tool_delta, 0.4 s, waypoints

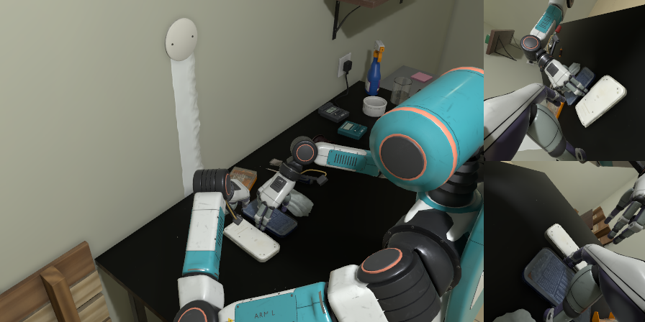R 79 943 1017, -11 99 12, -71 1 -71, 88, tips 15 -5 122, 24 98 121, 7 98 123, -8 31 75, -18 31 65. L -40 836 919, -26 94 23, -66 0 -75, 92, tips 15 6 122, 24 -100 120, 7 -101 123, -8 -31 78, -18 -32 70. Camera 959, -1 59 81, 100 1 0

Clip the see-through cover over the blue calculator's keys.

R499500497500502500489t500506500i500495501m500493500r500501502l500502505 L500500500500500500501t500501500i500500500m500500500r500500500l500500500
